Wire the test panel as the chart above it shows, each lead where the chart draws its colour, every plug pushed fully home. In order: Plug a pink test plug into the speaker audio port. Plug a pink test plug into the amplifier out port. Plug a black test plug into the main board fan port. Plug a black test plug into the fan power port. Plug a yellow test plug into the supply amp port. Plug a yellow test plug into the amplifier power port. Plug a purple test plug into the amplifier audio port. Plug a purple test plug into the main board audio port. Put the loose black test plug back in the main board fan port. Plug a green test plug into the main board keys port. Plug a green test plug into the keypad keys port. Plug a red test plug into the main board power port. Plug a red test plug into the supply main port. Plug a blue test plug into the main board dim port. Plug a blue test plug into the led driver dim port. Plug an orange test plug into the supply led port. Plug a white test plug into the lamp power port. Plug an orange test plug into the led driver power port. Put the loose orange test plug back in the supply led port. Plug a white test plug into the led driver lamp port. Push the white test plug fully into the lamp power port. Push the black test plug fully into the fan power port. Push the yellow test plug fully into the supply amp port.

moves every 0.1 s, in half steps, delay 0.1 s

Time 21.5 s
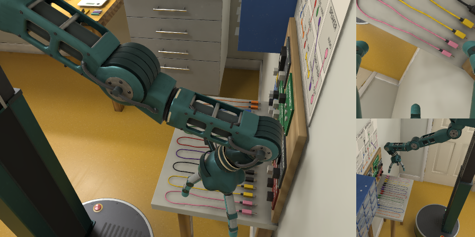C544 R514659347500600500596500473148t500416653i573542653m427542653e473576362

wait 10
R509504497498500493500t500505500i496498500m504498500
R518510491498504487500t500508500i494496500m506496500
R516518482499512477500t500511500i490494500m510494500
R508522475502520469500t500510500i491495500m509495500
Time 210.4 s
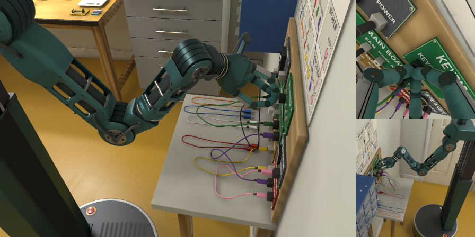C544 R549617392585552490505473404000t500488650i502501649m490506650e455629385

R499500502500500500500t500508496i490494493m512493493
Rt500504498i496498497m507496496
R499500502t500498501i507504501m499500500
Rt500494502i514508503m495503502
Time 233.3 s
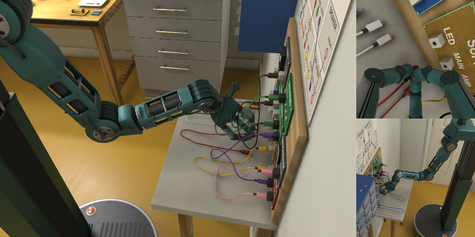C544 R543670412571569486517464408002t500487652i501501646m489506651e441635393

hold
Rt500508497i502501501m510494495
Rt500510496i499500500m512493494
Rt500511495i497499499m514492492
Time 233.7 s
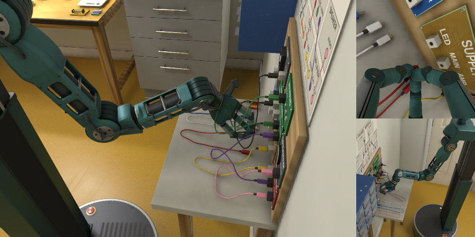C544 R543669412571569486517464408002t500487652i501501647m489507652e441635393

Rt500508496i500500501m511494494
hold
R492496502t500509496
R478490505
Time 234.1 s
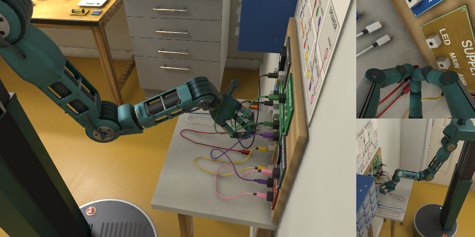C544 R543669412571569486517464408002t500487653i501501648m489507652e441636393

R456484513
R441482519
R437472522501502498500
R443462516t500511495i498499498m513492493
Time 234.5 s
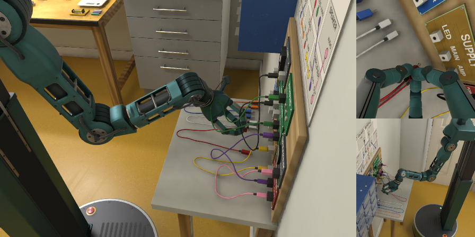C544 R533666415571569486517464408002t500487653i501501648m489507652e432638393

R458446507t500513494i496498497m516491491
R475430494498502499500t500514493i494497496m518490490
R502428482t500516492i493496495m520489488
R526434474t500517490i491495493m521488486
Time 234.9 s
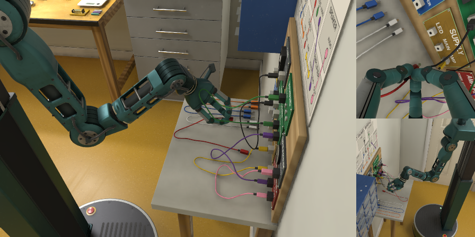C544 R525653416572568485515463408001t500487653i501500647m489506653e432638394

R551446468t500516491i492496494m520488487
R566458463t500513493i496498497m516491490
R569472465
R566484471
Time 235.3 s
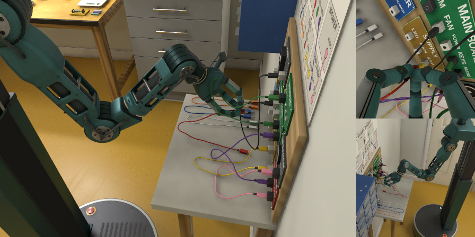C544 R536643409571568484515463408001t500487653i500500646m489506653e446634393

R551492480
R534496488
R515498495
R506498499501500498500
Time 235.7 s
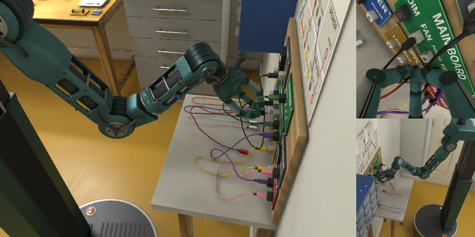C544 R546641405571568484515463408001t500487653i500500647m489506653e452631392

R500500500
hold
hold
hold
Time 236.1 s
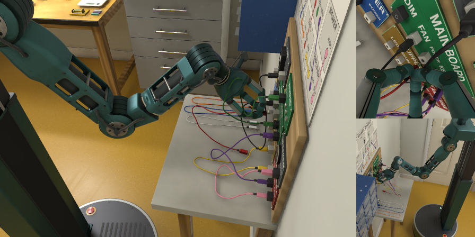C544 R546641405572568485515464408001t500487653i500500647m489506653e452631392

R506498499
R511498497500502500500
R511498497
R508500498
R507500500
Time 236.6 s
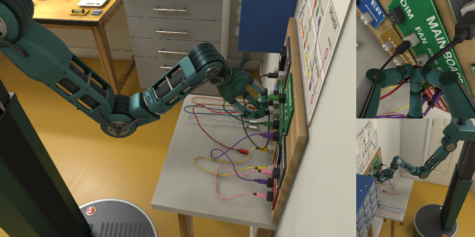C544 R548641404572568484514464408001t500487653i500500647m489506653e453630392

R506500499
R506498499
Rt500514493i495497497m518490489
Rt500516492i493496495m520489488
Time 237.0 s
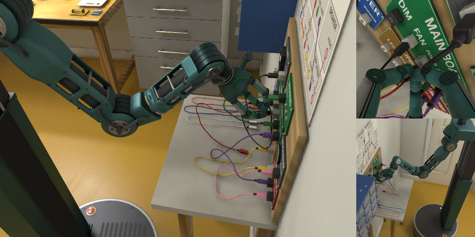C544 R549641404572568484514464408001t500487653i500500647m489506652e454629392

Rt500517491i491495494m522488486
Rt500518490i490494493m523487485
R507500497
R511502497
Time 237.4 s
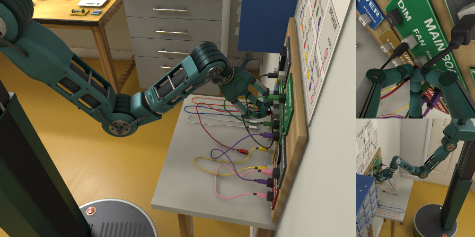C544 R549640404572568484514464408000t500488653i500500647m489506652e454629392

R514502497
R517502496
R519504496
R520504494
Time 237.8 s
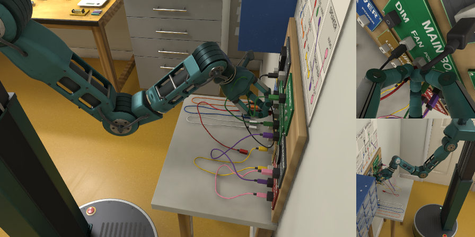C544 R550640404571568484514464408001t500488653i499500646m489506652e456629392

R520504494
hold
hold
R523506493
R526508493
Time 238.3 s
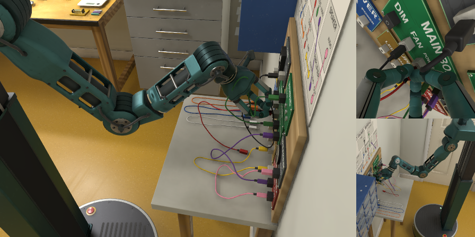C544 R550640404571568484514464408001t500488652i499499646m489506652e456628392

hold
hold
hold
hold
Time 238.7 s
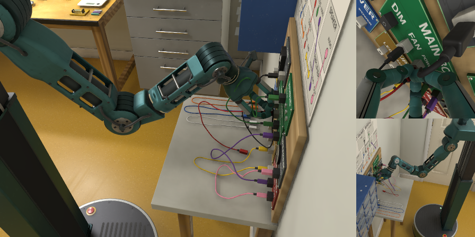C544 R552640404571568484514464408001t500488652i499499646m489506652e457628392

hold
hold
hold
hold
R512504496
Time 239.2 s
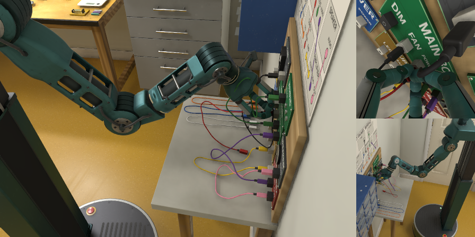C544 R552640404571568484514464408001t500488652i499499646m489506652e457628392

R509504496t500517491i493496494m521488486
R504504498t500512493i498499497m516491490
R497502501t500504497i507504503m506496496
R489496503t500494500i517510506m495503500
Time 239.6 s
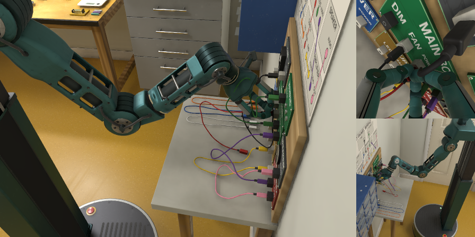C544 R551641404572568484514464408001t500487652i499500646m489506652e456628392

R475488506t500493500i517510506m494503500
R456478510t500493500m494504500
R438474516t500497501
R424478519498500499500i502501501m499501500
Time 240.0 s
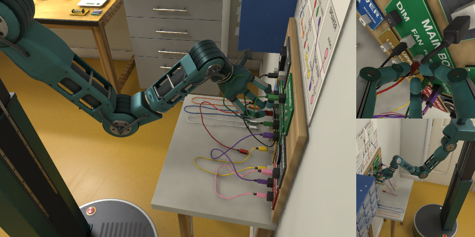C544 R545637405572568484514464408022t500480652i516509652m483510652e452631393

R413488518t500501500
R407502517497502493500
R402516516497502486500
R403528515497500482500
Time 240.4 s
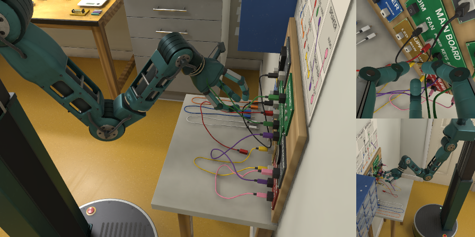C544 R524637409575564483512461408023t500481652i517510653m483510652e435638393

R408532511496500481500
R427528506495500482500
R453520503496500488500
R480510502499500494500
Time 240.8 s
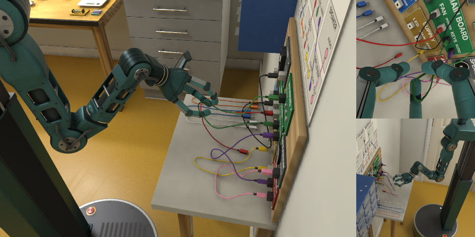C544 R509641411582554481507458410023t500481652i517510653m483510652e411641388

hold
hold
hold
R497516501500502500500
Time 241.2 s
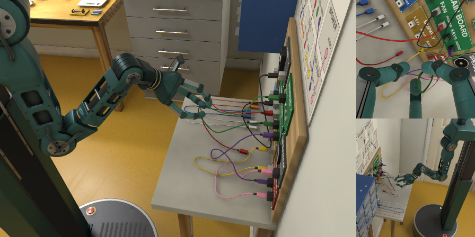C544 R508642411583553481507458410023t500481652i517510653m483510652e410641388

R494536501500504500500
R494562501500506500500
R498580499500508500500
R516590493500510500500
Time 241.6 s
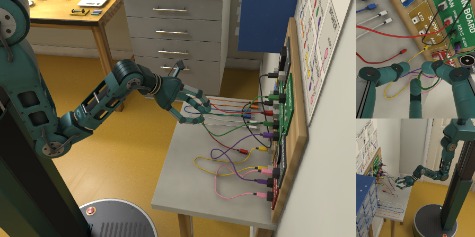C544 R507654411582553477502458410023t500481652i517510653m483510652e404641385

R534588491500508500500
R553574486500506500500
R566558485
R569542484501502498500
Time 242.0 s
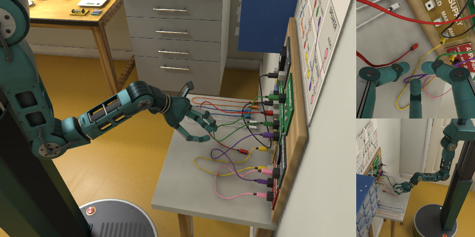C544 R516669409580553473498457410023t500481652i517510653m483510652e409641388

R561530486
R544518490
R529510495
R514504497
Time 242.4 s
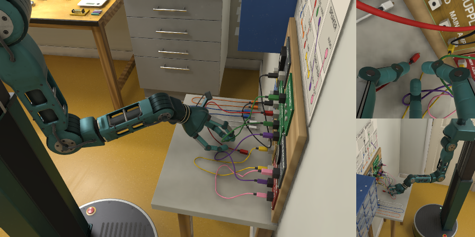C544 R527675406581553473497458409023t500481652i517510653m483510652e417641390

hold
hold
hold
hold
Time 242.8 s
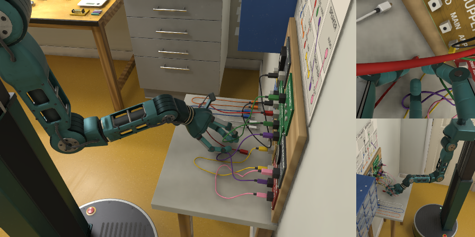C544 R528675406581553473497458409023t500481652i517510653m483510652e417641390

R510496495
R524492492
R535492489499500502500m501500500
R539494487
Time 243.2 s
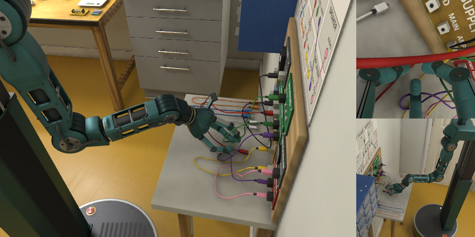C544 R531674405581553473497458409023t500481652i517510653m483510652e421641390

R534504488
R521514492
R511520497
R504522498
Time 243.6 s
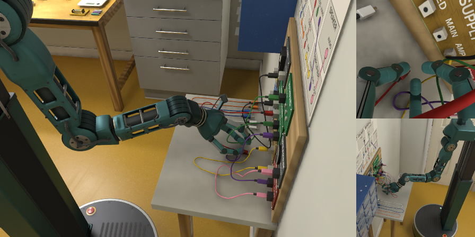C544 R538676403580553473498457410022t500481652i517510653m484509652e426640391

R501520498
R500514500t500502500i497499500m502499500
R500512500t500505500i496497500m504498500
R500508500
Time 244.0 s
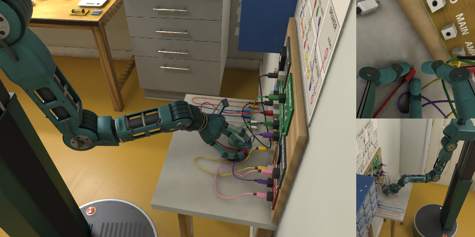C544 R538680403580553473498457410020t500482652i516509653m484509652e426640391

R499508502t500505500i495497500m504498500
R499508502t500505500i496497500m504498500
R499508502t500501499i498499499m502499499
Rt500505498i494496497m507496497
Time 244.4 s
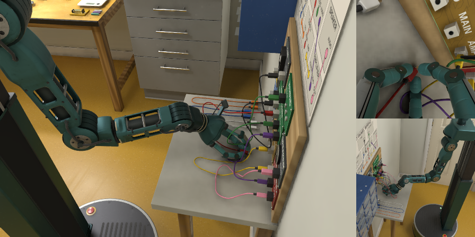C544 R538680403581553473497457410011t500487653i511506653m487507653e426640391

Rt500507497i493496496m509495496
R499506502
R496498502
R491488504
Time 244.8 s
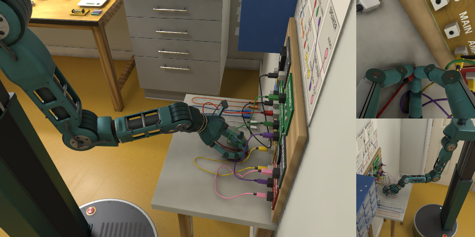C544 R537680403580553473498457410005t500487653i504502649m488507653e426640391

R487472506
R485464505t500505498i501501501m506497497
R489474503t500504498i502501501m505497497
hold
